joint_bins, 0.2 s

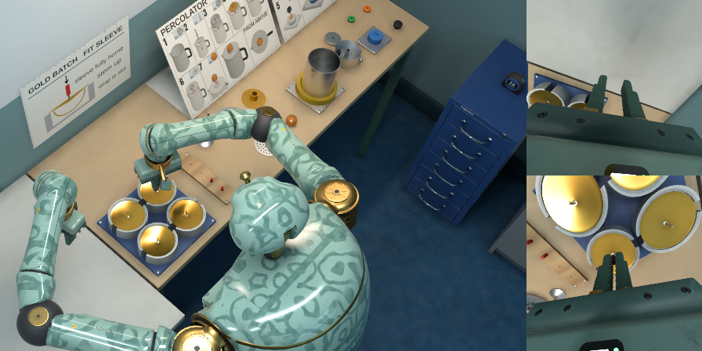R joints 89 24 -74 94 124 -127 133, 522 -91 899, 0 0 -100, 35 94 0, 6. L joints 104 35 -85 89 132 -120 15, 561 190 950, 0 2 -100, 98 18 0, 24. Torso joints 238. Base. Camera -170 637 2559, 26 -48 -84, -76 -64 13

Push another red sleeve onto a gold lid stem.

132 99 125 103 123 130 131 0 128 128 128 128 128 128 128 57 127 128 128 128
